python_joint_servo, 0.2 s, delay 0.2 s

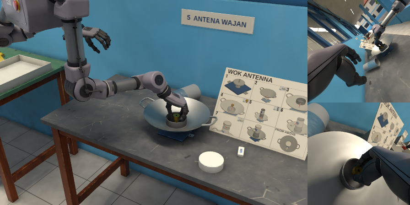R joints -8 1 90 -21 -51 39, 422 -319 864, 0 2 -100, 87 -50 -1, 21, tips 15 28 124, 22 64 126, 5 65 125, -12 58 121, -31 59 109. L joints -24 32 134 76 -51 -62, 356 173 1070, 39 -38 -84, -27 82 -50, 49, tips 15 -15 124, 23 -79 125, 5 -79 125, -14 -79 122, -35 -80 109. Torso joints 634. Base. Camera -457 -1244 1642, 55 68 -49, 77 -64 -2
right.servo_j([-0.148, 0.010, 1.576, -0.363, -0.890, 0.681])
right.gripper.move(0.021)
right.move_thumb(0.015, 0.028, 0.124)
right.move_index(0.022, 0.064, 0.126)
right.move_middle(0.005, 0.065, 0.125)
right.move_ring(-0.012, 0.058, 0.121)
right.move_little(-0.031, 0.059, 0.109)
left.servo_j([-0.415, 0.556, 2.336, 1.328, -0.894, -1.080])
left.gripper.move(0.049)
left.move_thumb(0.015, -0.015, 0.124)
left.move_index(0.023, -0.079, 0.125)
left.move_middle(0.005, -0.079, 0.125)
left.move_ring(-0.014, -0.079, 0.122)
left.move_little(-0.035, -0.080, 0.109)
torso.move(0.634)
base.move(0.000, 0.000, 0.000)

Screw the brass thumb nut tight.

right.servo_j([0.045, -0.116, 1.312, -0.780, -1.333, 1.608])
right.gripper.move(0.006)
right.move_thumb(0.017, 0.046, 0.118)
right.move_index(0.021, 0.052, 0.122)
right.move_middle(0.005, 0.058, 0.123)
right.move_ring(-0.012, 0.059, 0.121)
right.move_little(-0.031, 0.060, 0.109)
left.servo_j([-0.416, 0.554, 2.336, 1.328, -0.895, -1.081])
left.gripper.move(0.050)
left.move_thumb(0.015, -0.014, 0.124)
left.move_ring(-0.014, -0.080, 0.122)
